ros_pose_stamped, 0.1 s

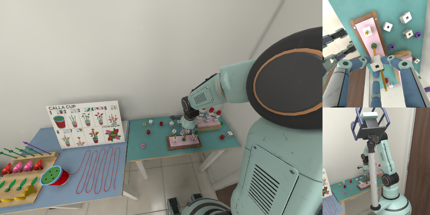R 387 -4 951, 7 -10 -99, 64 -76 12, 27, tips 0 -23 146, 18 10 146, -18 11 146. Base. Camera 52 199 1523, 69 -9 -72, -13 -99 0
pose: {position: {x: 0.3869, y: -0.0044, z: 0.9515}, orientation: {x: 0.938, y: 0.341, z: 0.014, w: 0.058}}
gripper: {position: 0.0271}
thumb: {thumb_x: 0.0000, thumb_y: -0.0227, thumb_z: 0.1461}
index: {index_x: 0.0179, index_y: 0.0105, index_z: 0.1458}
middle: {middle_x: -0.0184, middle_y: 0.0107, middle_z: 0.1463}
base: {forward: 0.0000, left: 0.0000, turn_left: 0.000}

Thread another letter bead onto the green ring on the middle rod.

pose: {position: {x: 0.3871, y: -0.0045, z: 0.9138}, orientation: {x: 0.938, y: 0.341, z: 0.014, w: 0.058}}
gripper: {position: 0.0123}
thumb: {thumb_x: 0.0000, thumb_y: -0.0172, thumb_z: 0.1444}
index: {index_x: 0.0141, index_y: 0.0083, index_z: 0.1440}
middle: {middle_x: -0.0132, middle_y: 0.0058, middle_z: 0.1437}
base: {forward: -0.0002, left: -0.0002, turn_left: 0.000}
